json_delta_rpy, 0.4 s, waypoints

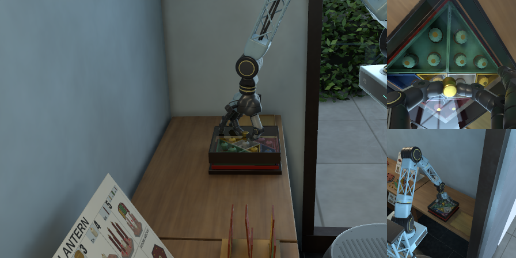R 621 -3 897, 7 -10 -99, 60 -79 12, 19, tips 0 -25 158, 30 95 176, 0 17 159, -30 105 172. Base. Camera 762 1536 1551, 3 -93 -37, -100 0 -6

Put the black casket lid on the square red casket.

{"arm": {"position": {"x": -1.2, "y": -0.3, "z": -4.6}, "grip": 0.03, "thumb": {"thumb_x": 0.0, "thumb_y": 12.9, "thumb_z": -6.3}, "index": {"index_x": 0.0, "index_y": -0.1, "index_z": 0.1}, "middle": {"middle_x": 0.0, "middle_y": -19.8, "middle_z": -11.3}, "ring": {"ring_x": 0.0, "ring_y": 2.8, "ring_z": -1.9}}, "base": {"forward": 0.1, "left": 0.0, "turn_left": 0.0}}
